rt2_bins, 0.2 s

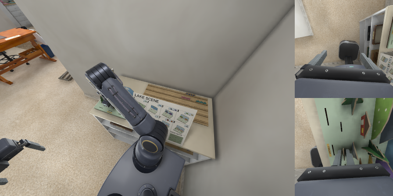R 523 -305 866, 0 0 -100, 21 -98 0, 14. L 420 151 1153, 0 0 -100, 0 -100 0, 110. Base. Head -58 52. Camera 14 -64 1589, 33 -53 -79, -85 -53 0

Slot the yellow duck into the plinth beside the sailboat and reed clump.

0 128 128 128 128 128 128 219 128 128 128 128 128 128 0 128 128 128 128 128
